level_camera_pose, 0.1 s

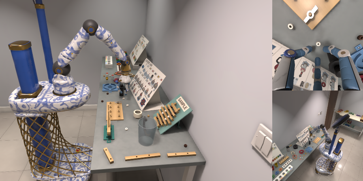R -55 639 1233, 0 100 0, -40 0 92, 35, tips 0 -26 147, 22 13 146, -22 13 146. Base. Camera 701, 2 45 89, 100 -5 0
R486660558500600500460500592035t500500500i500500500m500500500 B500500500

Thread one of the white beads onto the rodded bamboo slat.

R486661558500600500460500592033t500502500i499499500m501500500
